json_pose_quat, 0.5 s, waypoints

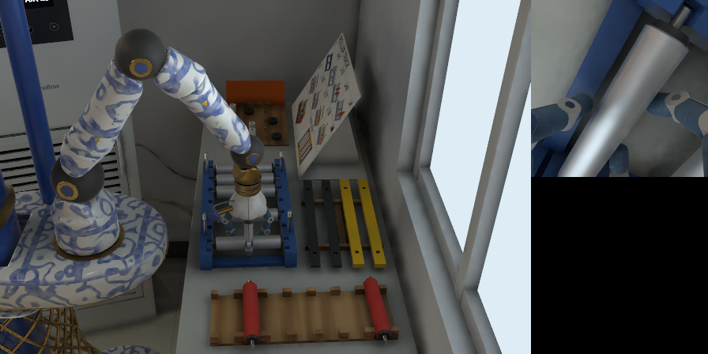R 423 38 42, 0 0 -100, -4 100 0, 51, tips 0 -34 147, 29 17 146, -29 17 147. Base. Camera 442 -1184 1071, 1 82 -57, 100 -1 0
{"arm": {"position": [0.423, 0.038, 0.042], "rotation": [0.001, 0.019, -1.000, 0.001], "gripper": 0.051, "thumb": [0.000, -0.034, 0.147], "index": [0.029, 0.017, 0.146], "middle": [-0.029, 0.017, 0.147]}, "base": [0.000, 0.000, 0.000]}

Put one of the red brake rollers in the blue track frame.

{"arm": {"position": [0.425, 0.010, 0.094], "rotation": [-0.001, -0.122, -0.993, 0.001]}}
